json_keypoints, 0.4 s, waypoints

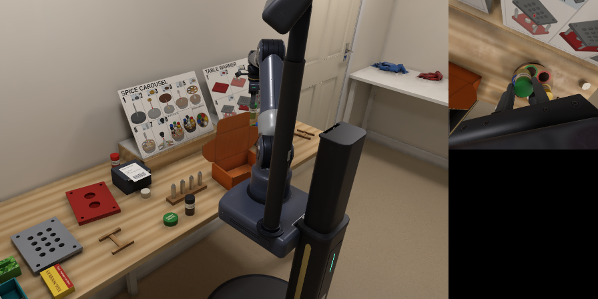R 469 -393 208, -1 0 -100, 60 -80 -1, 37. Base. Camera -522 916 902, 57 -65 -50, -73 -68 5
{"arm": {"points": [470.1, -393.2, 327.8, 452.3, -370.1, 208.0, 486.0, -415.6, 207.6]}, "base": [0.0, 0.0, 0.000]}

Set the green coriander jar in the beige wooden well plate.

{"arm": {"points": [467.0, -421.7, 293.7, 455.1, -402.0, 173.9, 476.7, -440.9, 173.6]}, "base": [0.0, -0.3, 0.000]}
